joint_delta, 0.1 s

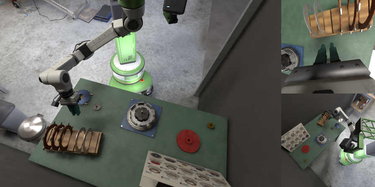R joints 97 58 -61 88 -114 89 -5, 711 -422 170, 44 2 -90, -28 -95 -16, 16. Torso joints 455. Base. Camera 1136 -158 970, -49 13 -86, 24 97 1

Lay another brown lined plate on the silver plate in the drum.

R506502503488431451475500 B500500500
